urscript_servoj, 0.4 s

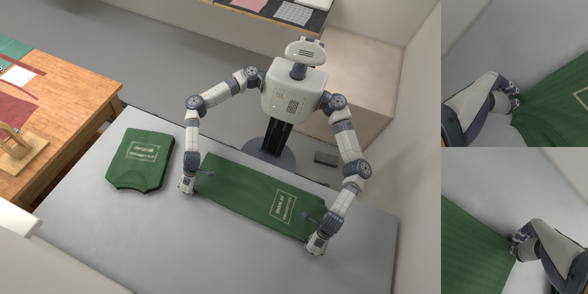R joints 77 37 -74 66 68 -76 29, 682 -265 22, -29 0 -96, 96 0 -29, 0, tips 15 41 124, 18 57 126, 3 55 125, -13 54 122, -29 57 110. L joints 70 38 -56 60 60 -80 15, 689 341 22, -29 0 -96, -96 0 29, 0, tips 15 -42 124, 24 -54 126, 5 -55 125, -13 -55 122, -29 -58 110. Torso joints 583. Base. Camera 1159 61 1299, -50 -20 -84, -42 90 4
servoj([1.3470, 0.6406, -1.2951, 1.1597, 1.1859, -1.3191, 0.5058]) # right
rq_move(255) # right
set_thumb([0.015, 0.041, 0.124]) # right
set_index([0.018, 0.057, 0.126]) # right
set_middle([0.003, 0.055, 0.125]) # right
set_ring([-0.013, 0.054, 0.122]) # right
set_little([-0.029, 0.057, 0.110]) # right
servoj([1.2144, 0.6650, -0.9820, 1.0460, 1.0551, -1.3900, 0.2673]) # left
rq_move(255) # left
set_thumb([0.015, -0.042, 0.124]) # left
set_index([0.024, -0.054, 0.126]) # left
set_middle([0.005, -0.055, 0.125]) # left
set_ring([-0.013, -0.055, 0.122]) # left
set_little([-0.029, -0.058, 0.110]) # left
set_torso([0.583])
set_base([0.000, 0.000, 0.0000])

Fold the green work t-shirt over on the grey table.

servoj([1.3382, 0.6594, -1.2911, 1.1984, 1.1567, -1.2816, 0.5306]) # right
rq_move(169) # right
set_thumb([0.015, 0.023, 0.124]) # right
set_index([0.021, 0.070, 0.125]) # right
set_middle([0.004, 0.071, 0.125]) # right
set_ring([-0.012, 0.070, 0.121]) # right
set_little([-0.028, 0.071, 0.109]) # right
servoj([1.1997, 0.6830, -0.9761, 1.0900, 1.0343, -1.3543, 0.2909]) # left
rq_move(169) # left
set_thumb([0.015, -0.024, 0.124]) # left
set_index([0.021, -0.070, 0.125]) # left
set_middle([0.004, -0.070, 0.125]) # left
set_ring([-0.013, -0.070, 0.121]) # left
set_little([-0.027, -0.072, 0.109]) # left
